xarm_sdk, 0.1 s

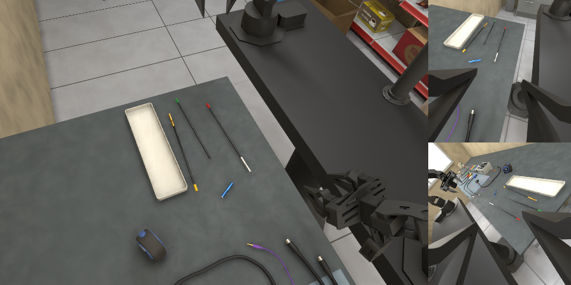R 314 -321 249, 32 79 -52, 80 -52 -29, 66. L 299 214 177, 19 -75 -63, -98 -12 -15, 66. Camera 632 361 737, -25 -49 -84, -92 39 4
right.set_servo_cartesian([313.8, -321.3, 249.3, -150.3, -53.5, 32.7])
right.set_gripper_position(850)
left.set_servo_cartesian([299.1, 214.1, 176.5, -166.8, -49.5, -92.9])
left.set_gripper_position(850)

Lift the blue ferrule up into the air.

right.set_servo_cartesian([313.8, -320.6, 248.3, -150.3, -53.4, 32.8])
left.set_servo_cartesian([299.4, 214.5, 175.5, -166.8, -49.1, -93.1])
